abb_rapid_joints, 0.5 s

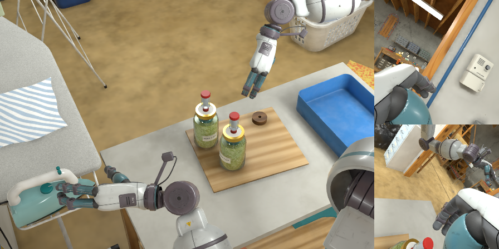R joints 106 61 -102 113 125 -52 -75, 560 -150 359, 18 16 -97, -31 95 9, 52, tips 21 21 153, 30 94 155, 6 94 155. L joints 9 44 8 132 -15 -69 117, 626 501 474, 95 0 -31, -10 -95 -31, 119, tips 21 14 152, 30 -130 154, 6 -130 154. Torso joints 556. Base. Camera -82 897 1481, 46 -51 -73, -77 -64 -4
T_ROB_R: MoveAbsJ [105.7,60.5,-102.3,113.1,125.3,-52.0,-74.5], vmax, fine, tool0;
T_ROB_R: g_MoveTo 52.4;
T_ROB_R: Set_thumb [20.8,21.3,152.9];
T_ROB_R: Set_index [29.7,93.8,154.8];
T_ROB_R: Set_middle [5.8,94.3,154.6];
T_ROB_L: MoveAbsJ [8.8,44.0,8.4,131.6,-15.4,-68.8,117.0], vmax, fine, tool0;
T_ROB_L: g_MoveTo 119.0;
T_ROB_L: Set_thumb [21.4,13.5,151.9];
T_ROB_L: Set_index [29.9,-129.6,153.6];
T_ROB_L: Set_middle [5.8,-130.1,154.5];
Set_torso [555.9];
Set_base [0.0,0.0,0.0];

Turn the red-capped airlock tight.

T_ROB_R: MoveAbsJ [105.0,64.9,-100.7,114.9,127.0,-51.2,-78.7], vmax, fine, tool0;
T_ROB_R: g_MoveTo 52.6;
T_ROB_R: Set_thumb [20.9,20.7,152.9];
T_ROB_R: Set_index [29.6,93.9,154.8];
T_ROB_R: Set_middle [5.9,94.4,154.5];
T_ROB_L: MoveAbsJ [8.9,43.9,8.2,131.7,-15.6,-69.1,116.9], vmax, fine, tool0;
Set_base [0.1,0.0,0.0];
